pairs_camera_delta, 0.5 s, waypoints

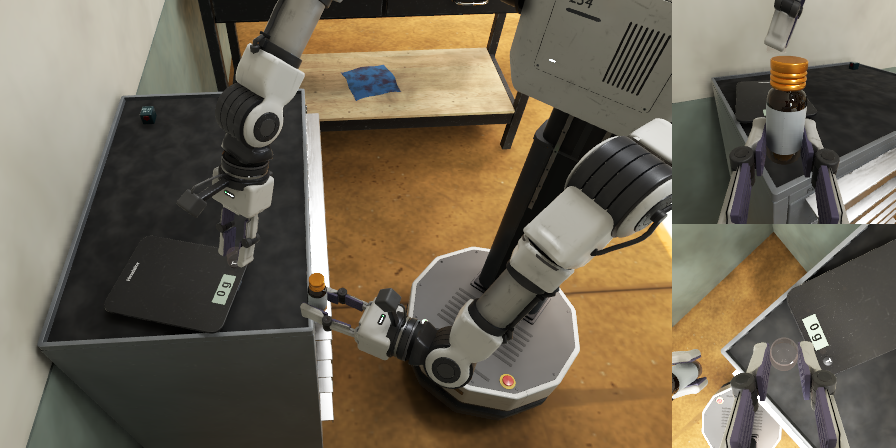R -151 39 760, -19 82 54, -82 -44 37, 25. L -30 122 781, -90 -31 32, 44 -70 57, 27. Camera 780, 0 -63 -78

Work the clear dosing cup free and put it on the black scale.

R: position x=-102 y=+6 z=+61 rotation rx=+0.2 ry=+2.5 rz=+4.3 grip=-4 | L: position x=+0 y=+0 z=+0 rotation rx=+0.0 ry=+0.0 rz=+0.0 grip=-27
